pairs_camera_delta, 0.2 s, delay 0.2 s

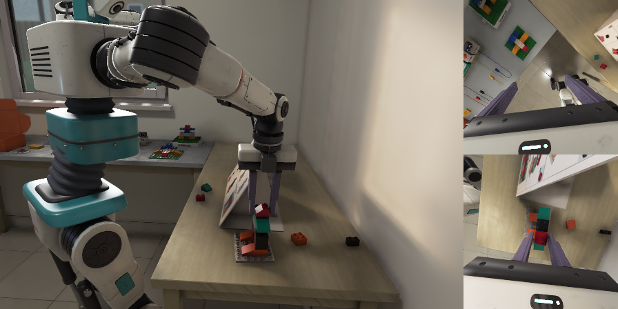R 75 136 717, -3 92 38, 100 2 4, 39. L -369 -327 1306, -3 96 27, 72 21 -67, 128. Base. Camera 445, 3 -96 -27

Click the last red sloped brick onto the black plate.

R: position x=-9 y=-69 z=-4 rotation rx=-2.4 ry=-15.0 rz=-4.6 grip=+14 | L: position x=+0 y=+0 z=+0 | base forward=+0 left=+0 turn_left=+0.0
